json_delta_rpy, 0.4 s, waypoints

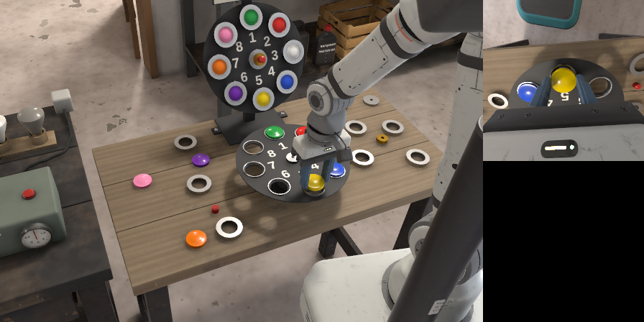R 344 137 104, 0 0 -100, -23 97 0, 43. Camera -356 446 847, 72 -15 -68, -18 -98 2

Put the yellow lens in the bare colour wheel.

{"arm": {"position": {"x": 1.2, "y": -0.9, "z": -11.4}, "rotation": {"roll": -0.1, "pitch": 0.0, "yaw": 0.0}, "grip": 0.36}}
